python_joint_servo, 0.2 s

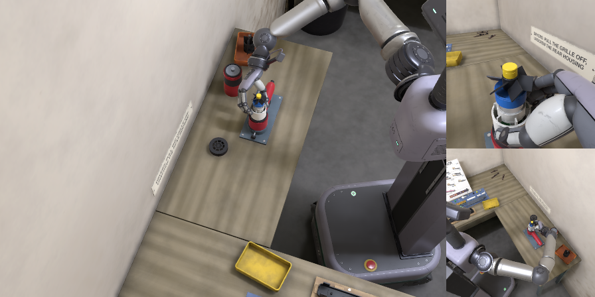R joints 114 76 48 99 -22 -42 -22, 470 -186 109, -26 72 -64, 94 35 1, 40, tips 12 11 104, 18 63 105, 3 64 105, -10 59 102. Torso joints 712. Camera 627 664 1480, -3 -47 -88, -99 11 -3
arm.servo_j([1.995, 1.322, 0.842, 1.734, -0.383, -0.732, -0.384])
arm.gripper.move(0.040)
arm.move_thumb(0.012, 0.011, 0.104)
arm.move_index(0.018, 0.063, 0.105)
arm.move_middle(0.003, 0.064, 0.105)
arm.move_ring(-0.010, 0.059, 0.102)
torso.move(0.712)

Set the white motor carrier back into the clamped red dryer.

arm.servo_j([2.010, 1.346, 0.830, 1.763, -0.407, -0.704, -0.356])
arm.gripper.move(0.025)
arm.move_thumb(0.013, 0.035, 0.099)
arm.move_index(0.017, 0.049, 0.102)
arm.move_middle(0.004, 0.055, 0.103)
arm.move_ring(-0.010, 0.058, 0.101)
